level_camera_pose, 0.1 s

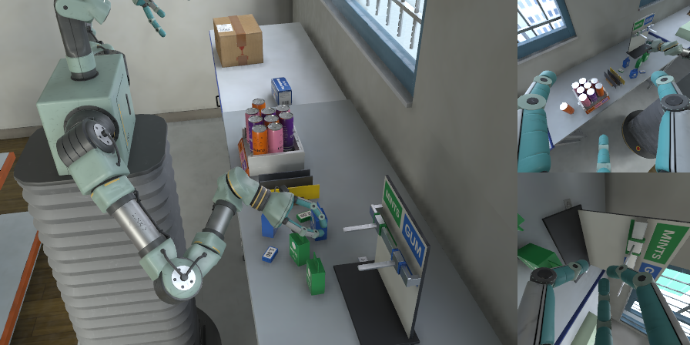R 114 859 976, 87 44 -23, 30 -83 -47, 25, tips 0 -34 146, 12 7 147, -11 7 147. L -298 498 1592, 74 58 -34, -15 -34 -93, 142, tips 0 82 147, 71 -41 147, -71 -41 147. Base. Camera 1047, -2 57 82, 100 4 0
R529715494587544477530417453025t500500500i500500500m500500500 L426624648574558466485466407142t500500500i500500500m500500500 B500500500

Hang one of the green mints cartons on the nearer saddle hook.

R522721492583556494536440429024t500501500i500500499 L425624648
